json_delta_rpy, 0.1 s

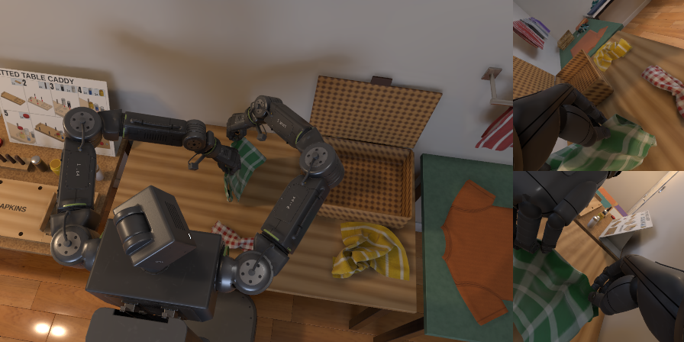R 560 -86 213, 0 0 -100, 1 100 0, 0, tips 15 38 102, 18 50 104, 4 42 105, -10 43 102, -23 44 92. L 432 -84 212, 0 0 -100, 0 100 0, 0, tips 12 -30 105, 17 -43 106, 3 -42 105, -11 -39 102, -23 -39 92. Base. Camera -160 -248 1420, 45 6 -89, 14 -99 1

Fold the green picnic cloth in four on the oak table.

{"right": {"position": {"x": -0.1, "y": -8.5, "z": 2.3}}, "left": {"position": {"x": -0.2, "y": -8.7, "z": 1.6}}}
